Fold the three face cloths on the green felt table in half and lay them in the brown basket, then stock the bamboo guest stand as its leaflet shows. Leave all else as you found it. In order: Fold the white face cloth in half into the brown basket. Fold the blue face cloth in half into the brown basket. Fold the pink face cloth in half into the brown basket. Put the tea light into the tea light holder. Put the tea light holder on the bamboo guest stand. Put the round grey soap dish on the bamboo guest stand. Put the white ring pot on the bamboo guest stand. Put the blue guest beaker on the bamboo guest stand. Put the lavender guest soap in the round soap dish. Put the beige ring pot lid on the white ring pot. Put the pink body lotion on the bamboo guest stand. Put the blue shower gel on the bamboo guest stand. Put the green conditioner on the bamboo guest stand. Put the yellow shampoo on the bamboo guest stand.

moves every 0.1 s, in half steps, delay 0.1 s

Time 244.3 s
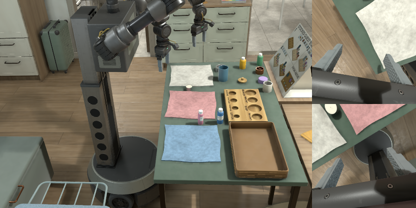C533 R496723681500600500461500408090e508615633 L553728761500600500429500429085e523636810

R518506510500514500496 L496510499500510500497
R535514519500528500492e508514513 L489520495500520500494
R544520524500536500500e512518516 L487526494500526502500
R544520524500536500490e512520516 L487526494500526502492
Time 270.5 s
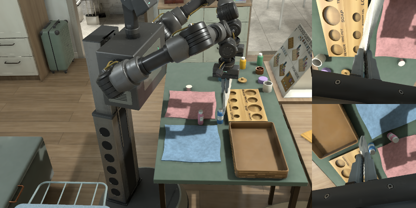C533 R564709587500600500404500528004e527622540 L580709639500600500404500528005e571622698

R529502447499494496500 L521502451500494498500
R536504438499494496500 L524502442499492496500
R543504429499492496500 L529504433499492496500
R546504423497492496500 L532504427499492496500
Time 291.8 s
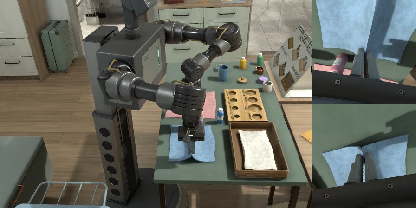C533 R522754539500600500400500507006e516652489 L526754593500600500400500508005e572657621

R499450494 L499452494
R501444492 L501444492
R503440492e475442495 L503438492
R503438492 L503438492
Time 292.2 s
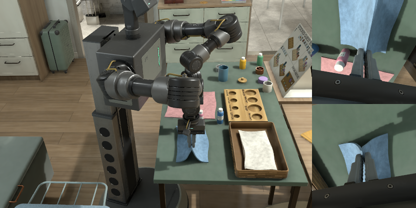C533 R522744538500600500400500508006e512643487 L526743592500600500400500508005e571648622

R503438492 L503438492
R503444492 L503444492
R503450492 L503450492
R503462494 L503462494
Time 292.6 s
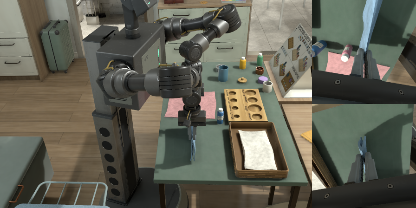C533 R523732536500600500400500508006e506632486 L527731590500600500400500508005e570637625

R501474496 L503476495
L502488498
R500496500
hold
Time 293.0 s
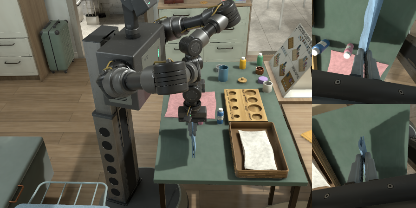C533 R523727535500600500400500507006e502628485 L527727589500600500400500508005e569633627

hold
R506494497 L506494499
R513488494 L514486496500500498500
R525478490 L525476490
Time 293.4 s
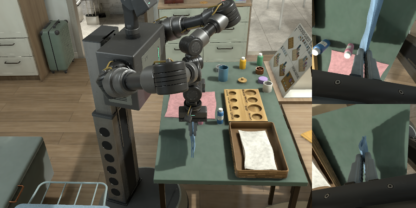C533 R524726535500600500400500507006e502628485 L528726589500600500400500508005e569633627

R535470487500500498500 L535472487500500498500
R542466484499500496500e486476504 L542468484499500496500e497472523
R550466483 L550468483e497472523
R552472485499500496500 L552472485499500496500
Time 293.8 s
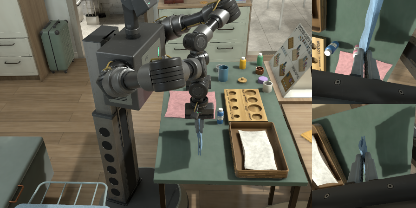C533 R531720532502600500400502507006e500625485 L535720586502600500400502508005e569629631

R555482486 L557480486499500496500
R563492485499500496500 L563490487499500496500
R571498486499500496500 L571498486499500496500
R579500485499500494500 L579502487499500494500
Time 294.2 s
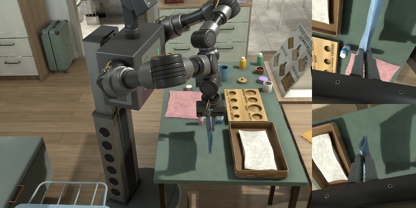C533 R543717529504600500400504507006e501624487 L547717583504600499400504508005e569626635

R589500486 L589500486499500494500
R599500484499502494500 L599500484499498494500e503500508
R603502484499502494500 L605500483501500494500
R607502483499500492500e545510546 L609500483499500492500
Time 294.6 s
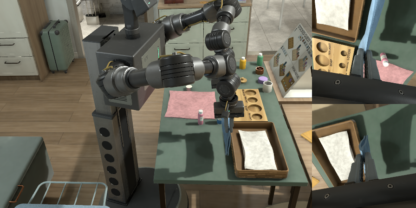C533 R561717526507600500401507508006e508626492 L565717580506600499400507508005e571627637

R609502483 L609502483499500492500
R605502483499500492500 L605502483499500492500
R601502486499500492500 L599502486499500492500
R591502485499500492500 L591502485499500492500
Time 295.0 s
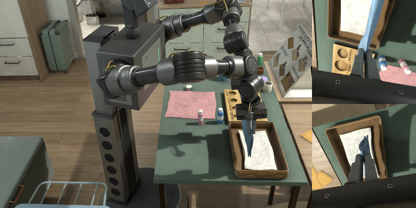C533 R583718522511599500401511508006e517629502 L587717576510599499401510508005e572629636

R581502487499500494500 L581502487499500492500
R565502489499500494500 L565502489499500492500
R551502493497500494500 L551504493
R538508497497500494500 L538508495501500494500
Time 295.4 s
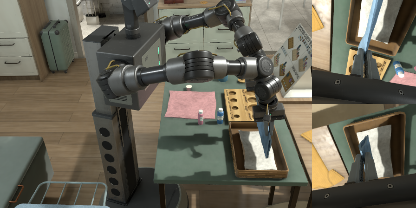C533 R598718520514599499401514508006e526635513 L602718574514599498401515508005e571633632

R528514496499500494500 L528514496501500494500
R522522497499500494500 L522522497499500494500
R522528497499500494500 L520528497499500494500e503514495
R520530499499500494500 L520530499499500494500e503514495
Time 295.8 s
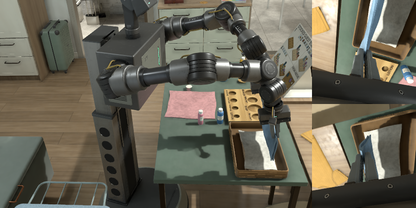C533 R604721519517598499402518507006e529639516 L608722573518598498402518508005e571636629

R516530500499500494500 L516530500499500494500
R510524501 L510524501
R506518499 L506516499
L502508500
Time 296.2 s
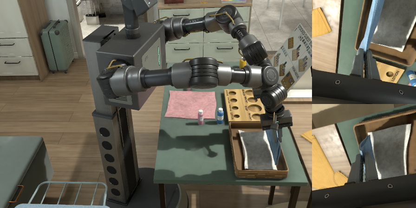C533 R607727519520598498402520508006e531644517 L611727573520598498402520508005e572639628

L500502502500500498500
hold
L500498500
hold
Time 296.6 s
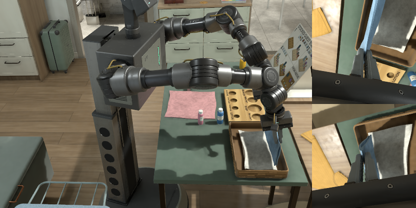C533 R607728519520598498402520507006e531644517 L611728573521598498403521508005e572640628

L500500500
hold
hold
hold
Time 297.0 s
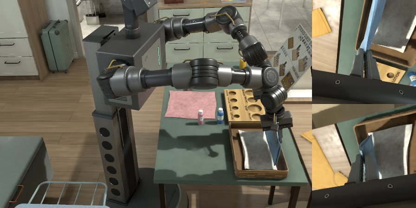C533 R607728519520598498402520508006e531644517 L611728573521598498403521508005e572640628

hold
R500500500
hold
hold
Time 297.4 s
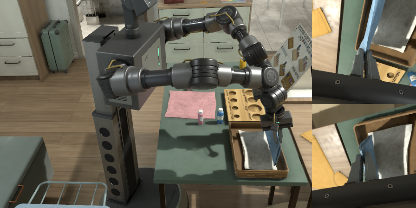C533 R607728519520598498402521508006e531644517 L611728573521598498403521508005e572640628

hold
hold
R500506500 L500506500
R498514500500500498500 L498514500500500498500
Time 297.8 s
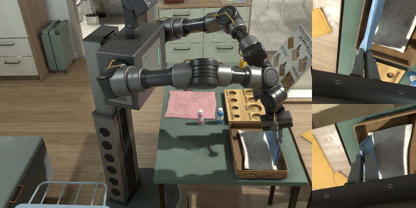C533 R607728519520598498402521507006e531644517 L611728573521598498403521508005e572640628

R498522500499500496500 L498524500
R496526501 L496526501499500496500
R490524499499500496500 L490522501499500494500
R486518500501500494500 L486516500499500492500
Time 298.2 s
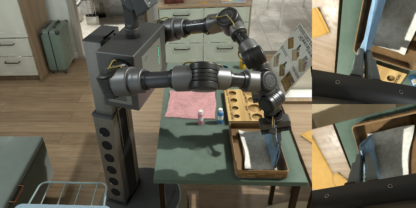C533 R606732519522598498403522507006e531646515 L611732573523597498403523508005e573642628

R480512501501500492500 L480514501499500492500
R476512501499500492500 L476514501501500492500
R474514502499500490500 L474516502501500492500
R476518503499500490500 L476518501501500490500
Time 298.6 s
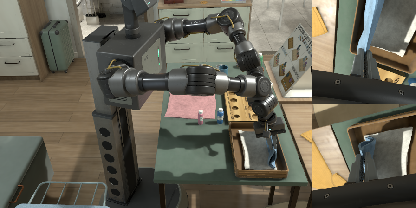C533 R602735519527596498404527507006e527646508 L607736573528596498404528508005e574643629

R476520501501500490500 L476520503499500490500
R474522502501500490500 L474522504499500490500
R472524502501500490500 L472524502499500490500
R470528502499500490500 L470528502501500490500
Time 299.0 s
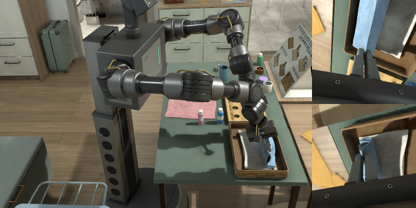C533 R597740520534594497406534507006e523647500 L602740574534594497406534507005e574644629

R470530502499500490500 L470530502501500490500e494510483
R470532502499500490500 L472530502501500490500e493514481
R470534502501500490500 L470532502498500488500e493516481
R468534502501500490500 L468534502498500488500e493522479
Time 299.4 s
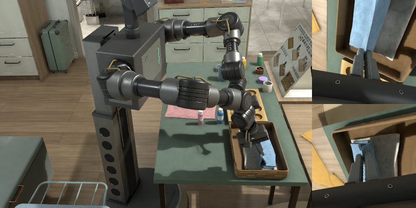C533 R591746520541591497409541507006e519650494 L596746574540591497409541507005e574647626

R470532502499500490500 L470534502499500490500e490520475
R472532502499500492500e484532474 L472532504501500490500e491522477
R474528502499500494500e484540472 L474526504501500492500e491522479
R478524501499500494500 L476524501499500494500e491518481
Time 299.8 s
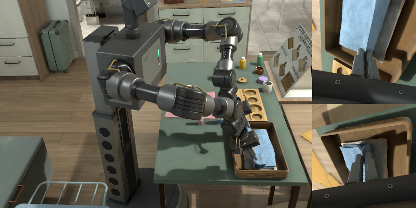C533 R585753521546588496412547507006e516655489 L590753575547588496412547507004e572651622

R480520501499500494500 L482520501499500496500
R482518502 L482518502499500496500
R486512502500500498500 L486512504
R490508501500500498500 L490508501500500498500
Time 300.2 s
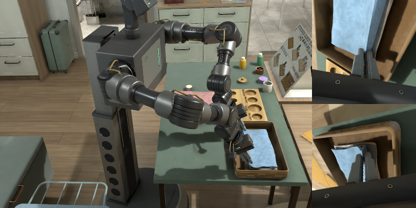C533 R582757521549587496413549507006e514660485 L586757575549587496413549507004e570655619

L496504501
hold
hold
R500498500500500500496 L500500500500500500510
R500498500500500500511 L500498500500500500512
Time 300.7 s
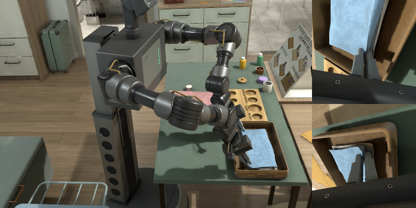C533 R581757521550587496414550507006e513661484 L585757575550587496414550507004e570656618

R500496500 L498496500
R498494500500500500515 L498492500500500498519
R498490500 L498490500
R496488501500500500505 L498488500500500500506
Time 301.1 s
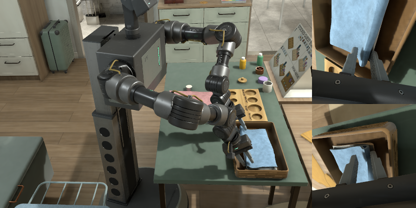C533 R580757521550587496414550507026e513661484 L585756575550586495414550507026e570655618

R494484501 L494484501
R492478501500500502505 L490480501500500502504
R488472502501500504500 L486472502501500504500
R482466502501500508506 L484466500501500506506
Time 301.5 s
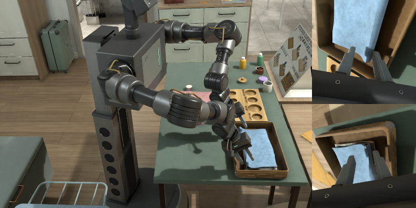C533 R579753521549587496413549507036e512658484 L583753575549587496413549507036e570653618

R474460504499500510500 L476460501501500510500
R466454503500500514506 L466454503502500514507
R456450504501500518500 L456450506502500518500
R448446503501500522506 L448446505501500522505e499452522
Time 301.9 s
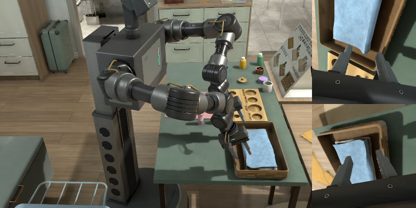C533 R573745522542591496410542507048e511651483 L578745576542590496410543508049e570646621

R446446504501500524500 L444448504501500524500
R448450503501500522500 L448450503501500522500
R460462504502500518500 L460462502502500518500
R472474502502500514500 L472474502502500512500
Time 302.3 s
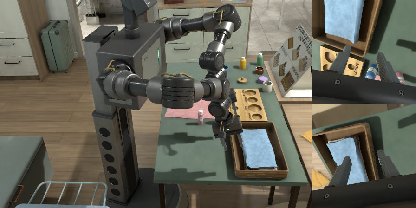C533 R563734522528596497404529507054e507641484 L567734577528596497404528508054e570638625

R486488500 L486488502501500506500
R494496501500500502503 L496496501500500502503
hold
hold
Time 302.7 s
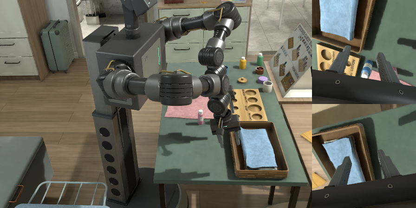C533 R560732523524597498403524508057e506638484 L565732577525597498403525508056e570635627

hold
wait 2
B500500503
B500500513
B500500527
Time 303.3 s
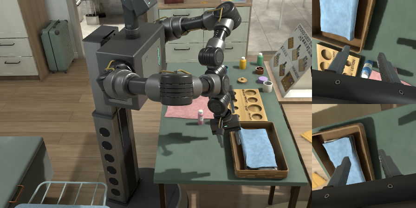C533 R561732523524597498403524507057e506638484 L565732577525597498403525508057e570635627

R503500504 L501500504 B500500541
L503500506 B500500553
R503500506 L503500506 B500500563
L501500504500498500500 B500500569
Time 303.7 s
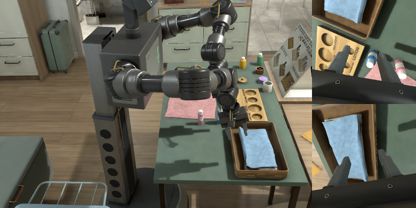C533 R572732538524597502403524494057e521638491 L569732593525597501403525495057e568635640

L498500502 B500500573
R500498500 B500500575
B500500575
B500500570
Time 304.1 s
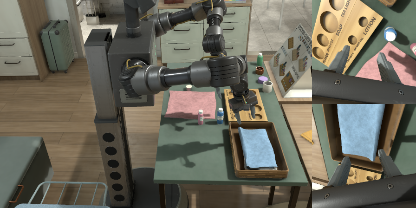C533 R587732567523597507407524473057e546638509 L572732619524597507407525473057e560635664

B500500563
B500500554
B500500543
B500500530
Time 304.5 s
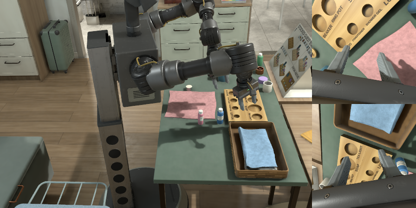C533 R593732592522597511413524457057e565638529 L569732641522597511413525457057e549635684

R499500496 L499500496 B500500516
R499500494 L501500494500502500500
hold
L500498498500500500500
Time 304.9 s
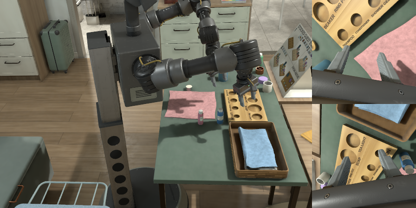C533 R594732598521597512415524453057e570638535 L568732645522597512415525454057e545635689

hold
hold
hold
hold
